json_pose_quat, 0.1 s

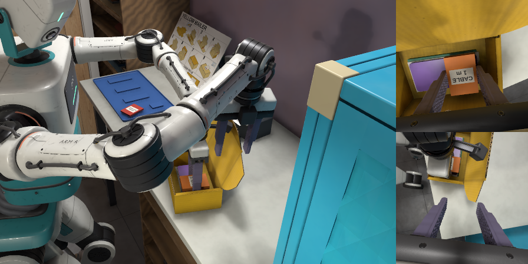R 515 -183 257, -3 21 -98, 100 0 -3, 60. L 449 -61 54, 0 0 -100, 0 -100 0, 56. Base. Camera 285 -853 780, 17 81 -56, 98 -19 2
{"right": {"position": [0.515, -0.183, 0.257], "rotation": [0.083, -0.703, -0.703, -0.063], "gripper": 0.060}, "left": {"position": [0.449, -0.061, 0.054], "rotation": [0.001, -1.000, 0.001, 0.000], "gripper": 0.056}, "base": [0.000, 0.000, 0.000]}

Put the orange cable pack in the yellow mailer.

{"right": {"rotation": [0.083, -0.703, -0.703, -0.062]}, "left": {"position": [0.449, -0.061, 0.040], "rotation": [-0.001, -1.000, 0.001, -0.001], "gripper": 0.046}}
